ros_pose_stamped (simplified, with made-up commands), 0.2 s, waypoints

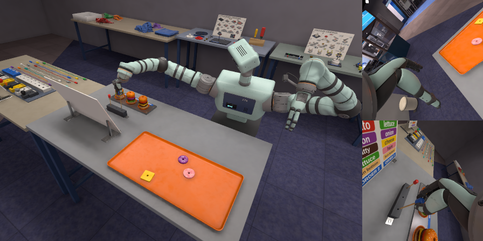R 435 -662 171, 0 0 -100, -36 -93 0, 8, tips 12 28 104, 19 49 105, 3 49 104. L 483 242 331, 0 0 -100, -100 0 0, 81, tips 13 10 103, 18 -89 104, 3 -90 105. Base. Camera 1229 124 782, -72 -33 -61, -45 89 4
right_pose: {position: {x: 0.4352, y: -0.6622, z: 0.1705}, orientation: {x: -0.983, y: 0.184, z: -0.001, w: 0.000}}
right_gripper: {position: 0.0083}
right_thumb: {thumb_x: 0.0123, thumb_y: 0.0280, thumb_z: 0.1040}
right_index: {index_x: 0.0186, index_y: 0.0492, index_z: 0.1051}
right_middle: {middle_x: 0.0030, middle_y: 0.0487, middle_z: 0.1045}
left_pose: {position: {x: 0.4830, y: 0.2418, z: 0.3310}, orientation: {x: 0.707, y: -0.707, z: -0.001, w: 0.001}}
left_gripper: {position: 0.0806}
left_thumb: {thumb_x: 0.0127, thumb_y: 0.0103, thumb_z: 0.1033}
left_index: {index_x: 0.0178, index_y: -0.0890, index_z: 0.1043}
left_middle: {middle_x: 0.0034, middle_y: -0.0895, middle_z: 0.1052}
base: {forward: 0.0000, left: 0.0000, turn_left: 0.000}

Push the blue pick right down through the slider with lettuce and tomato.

right_pose: {position: {x: 0.4355, y: -0.6622, z: 0.1710}, orientation: {x: -0.983, y: 0.184, z: -0.001, w: 0.000}}
right_gripper: {position: 0.0000}
right_thumb: {thumb_x: 0.0153, thumb_y: 0.0410, thumb_z: 0.1000}
right_index: {index_x: 0.0175, index_y: 0.0398, index_z: 0.1014}
right_middle: {middle_x: 0.0032, middle_y: 0.0461, middle_z: 0.1035}
left_pose: {position: {x: 0.4832, y: 0.2419, z: 0.3310}, orientation: {x: 0.707, y: -0.707, z: -0.001, w: 0.001}}
